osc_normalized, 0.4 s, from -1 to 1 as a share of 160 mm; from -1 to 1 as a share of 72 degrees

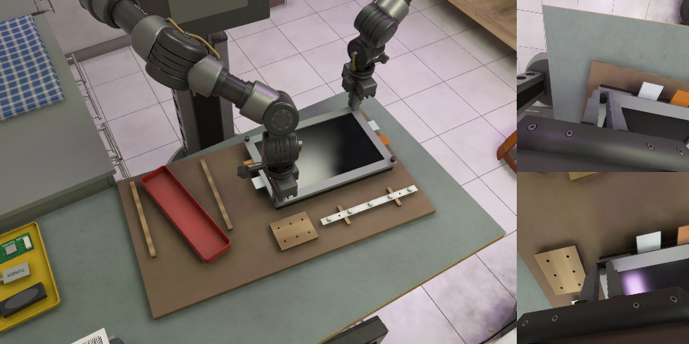R 602 -9 67, 0 0 -100, -100 2 0, 13. L 390 333 67, 1 0 -100, 100 -2 1, 12. Base. Camera 1171 -296 1053, -55 22 -81, 39 92 -1

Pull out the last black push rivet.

[0.000, 0.000, 0.000, 0.000, 0.000, 0.000, 0.99, 0.001, 0.001, 0.034, 0.000, 0.000, 0.000, 1.00, 0.000, 0.000, 0.000]
